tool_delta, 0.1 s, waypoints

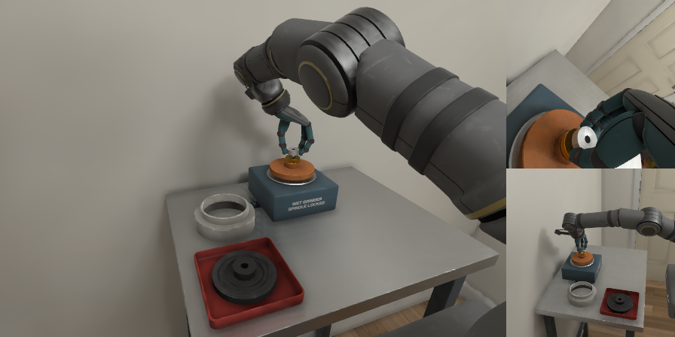R 102 236 646, 0 100 0, 98 0 18, 24, tips 12 18 104, 18 54 106, 3 55 106. Base. Camera 374, 1 41 91, 100 -2 0

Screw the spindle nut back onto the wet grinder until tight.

R501497500500500431504t500498500i500502500m500503500 B500500500
